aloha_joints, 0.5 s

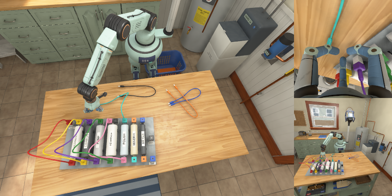R joints 39 54 66 -4 51 -35, 488 -439 54, -1 -14 -99, 100 -2 0, 21, tips 0 -19 132, 16 9 133, -16 9 132. Torso joints 304. Base. Camera 884 -197 937, -42 12 -90, 19 98 4
[0.676, 0.939, 1.153, -0.071, 0.888, -0.608, 0.15, 0.000, -0.019, 0.132, 0.016, 0.009, 0.133, -0.016, 0.009, 0.132, 0.304, 0.000, 0.000, 0.000]

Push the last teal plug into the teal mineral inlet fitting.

[0.752, 0.982, 1.177, 0.005, 0.856, -0.737, 0.18, 0.000, -0.022, 0.132, 0.018, 0.011, 0.132, -0.019, 0.010, 0.132, 0.304, 0.000, 0.000, 0.000]
